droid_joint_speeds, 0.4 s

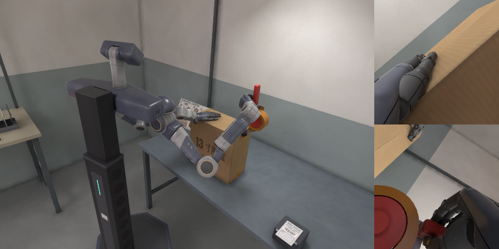R joints 90 63 -35 88 105 -72 -120, 469 -527 527, 94 -30 -17, 31 95 1, 17, tips 18 28 124, 21 59 124, 5 60 125, -13 61 122, -27 60 109. L joints -26 51 -48 77 -8 -66 49, 501 -255 294, 39 -23 -89, -78 43 -45, 30, tips 55 -104 74, 27 -143 97, 5 -154 102, -17 -145 97, -40 -123 84. Torso joints 583. Base. Camera -693 -822 996, 76 46 -46, 53 -85 2

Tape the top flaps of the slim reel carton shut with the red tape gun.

[-0.03, 0.25, -0.22, 0.47, -0.43, 0.06, 0.14, 0.98, -0.002, 0.000, 0.002, 0.000, 0.000, 0.000, 0.000, 0.000, 0.000, 0.000, 0.000, 0.000, 0.000, 0.000, 0.000, 0.00, 0.00, 0.00, 0.00, 0.00, 0.00, 0.00, 0.85, 0.006, 0.002, -0.001, 0.000, 0.000, 0.000, 0.000, 0.000, 0.000, 0.000, 0.000, 0.000, 0.000, 0.000, 0.000, -0.001, 0.000, 0.000, 0.000]
